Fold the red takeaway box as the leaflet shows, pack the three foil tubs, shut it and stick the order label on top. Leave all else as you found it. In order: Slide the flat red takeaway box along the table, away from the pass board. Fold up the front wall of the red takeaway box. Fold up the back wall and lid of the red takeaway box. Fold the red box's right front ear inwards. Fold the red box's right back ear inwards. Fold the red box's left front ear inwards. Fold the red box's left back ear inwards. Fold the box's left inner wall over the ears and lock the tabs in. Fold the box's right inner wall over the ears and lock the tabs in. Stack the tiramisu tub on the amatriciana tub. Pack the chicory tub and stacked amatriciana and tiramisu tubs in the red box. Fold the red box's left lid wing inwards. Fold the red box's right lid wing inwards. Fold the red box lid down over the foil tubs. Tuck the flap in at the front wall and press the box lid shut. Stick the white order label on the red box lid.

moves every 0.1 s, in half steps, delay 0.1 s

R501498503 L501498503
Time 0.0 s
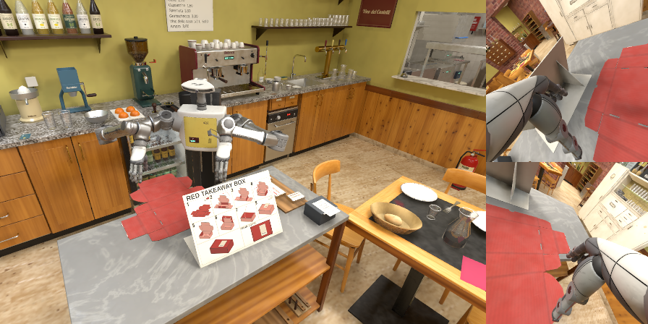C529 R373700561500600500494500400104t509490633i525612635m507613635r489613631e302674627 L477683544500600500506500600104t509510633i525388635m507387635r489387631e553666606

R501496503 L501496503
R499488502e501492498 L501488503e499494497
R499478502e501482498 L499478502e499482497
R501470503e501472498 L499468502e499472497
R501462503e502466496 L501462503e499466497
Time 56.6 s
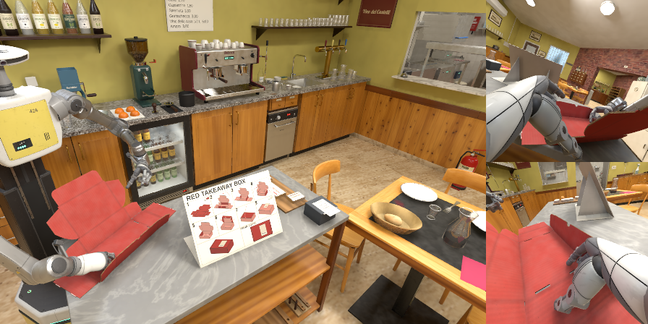C529 R363730446476576560595504532051t511503634i517592636m507547579r489544570e292629404 L371702541473538411417537541074t509511633i516389634m507453580r489456571e306675660

L563496505531524491500
L560498497531522489500
L559500490531522487500e599442477
L556502486530522486500e592448469
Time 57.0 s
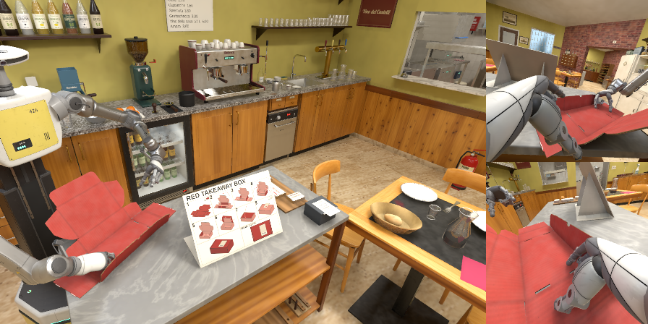C529 R362730446476576560595504532050t511503634i517592636m507547579r489544570e292629404 L384703543462558428428531562074t509511633i516388634m507453580r489456571e329661660

L556502483530522486500e583460461
L556502483530522486500
L556502483530520486500
L554502483530520486500
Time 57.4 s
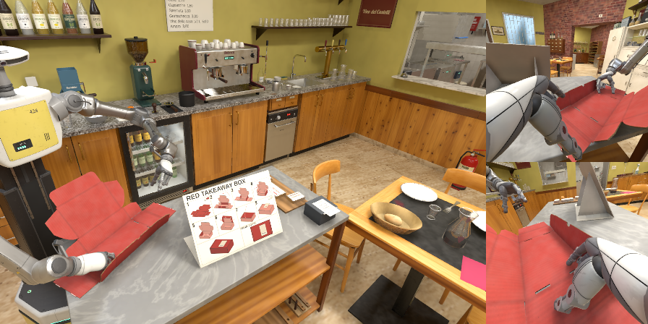C529 R362730446476576560595504532050t511503634i517592636m507547579r489544570e292629404 L396704540459575449443523579074t509511633i516388634m507453580r489456571e346653652

L554504483531522484500
L555506481531522484500
L551510479529522483500
L547514479525524481500
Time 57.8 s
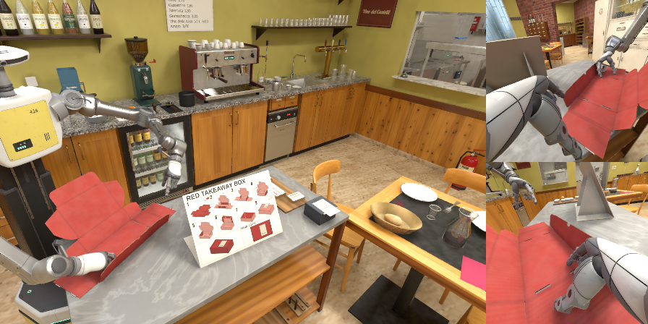C529 R362730446476576560595504532050t511503634i517592636m507547579r489544570e292629404 L408706537461588473459510591074t509511633i516388634m507453580r489456571e359649639

L543520477522524480500
L541524476521524477500
L540528475517526475500
L535534475514526473500
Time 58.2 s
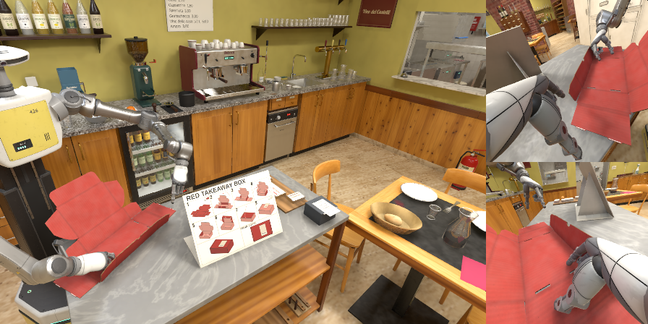C529 R362730446476576560595504532050t511503634i517592636m507547579r489544570e292629404 L418711534472596494477500597074t509511633i516388634m507453580r489456571e367648625

L528538472512526472500
L524538467512526472500
L503540450511524474500e510512445
L475540426506520479500e504520448
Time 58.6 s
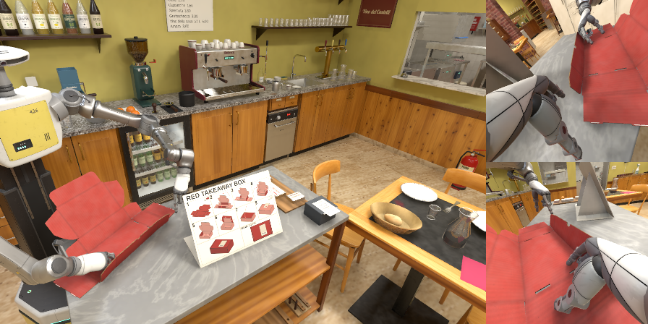C529 R362730446476576560595504532050t511503634i517592636m507547579r489544570e292629404 L425720528491599506496494600074t509511633i516388634m507453580r489456571e371651613

L467530434503512486500e503518459
L481512466e499512479
L495500493501502498500e500504491
L499500502e500502496
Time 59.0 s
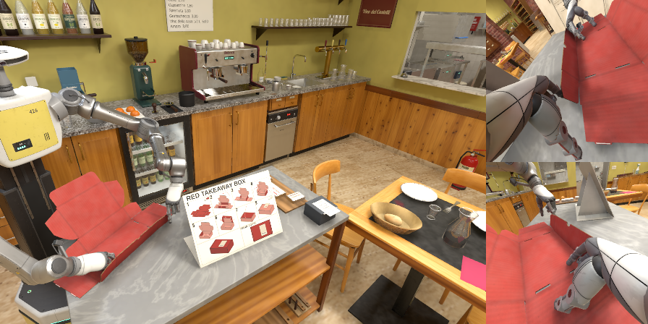C529 R362730446476576560595504532050t511503634i517593636m507547579r489544570e292629404 L420725517500600508503492600074t509511633i516388634m507453580r489456571e372653605

Le500500496
hold
hold
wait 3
L475494514
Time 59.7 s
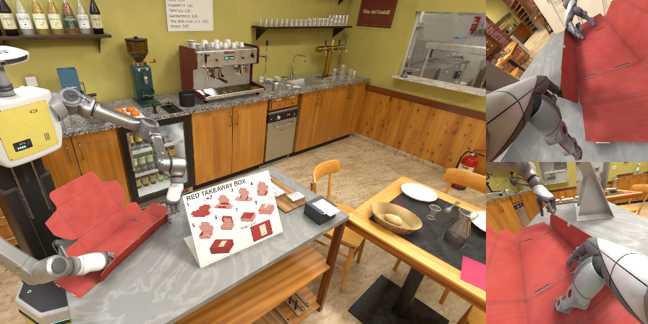C529 R362730446476576560595504532050t511503634i517593636m507547579r489544570e292629404 L420725517500600509503491600074t509511633i516388634m507453580r489456571e372653605

L452488527
L442484534
L439486527
L437492508499506502500
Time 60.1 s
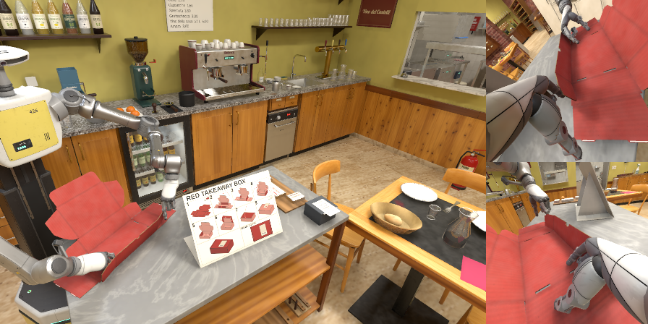C529 R362730446476576560595504532050t511503634i517593636m507547579r489544570e292629404 L413723522501600509503491600074t509511633i516388634m507453580r489456571e369653615

L438494489499510502500
L443496471500512500500
L450498457500516500500
L463504445502518501500i501500500
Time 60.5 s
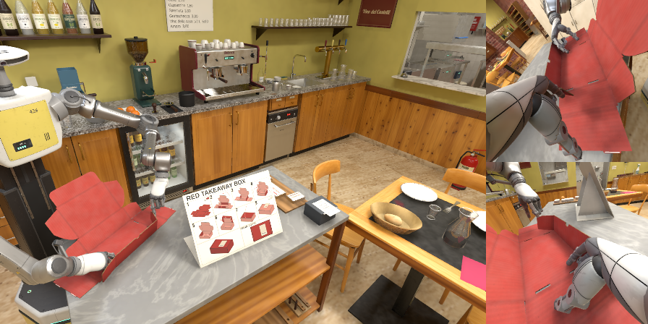C529 R362730446476576560595504532050t511503634i517593636m507547579r489544570e292629404 L400721521501600508509492599074t509511633i516388634m507453580r489456571e367654619

L477510439502518501500
L492518437500518500500
L503520437497518501500i500498499
L517522439500516500500i500499499
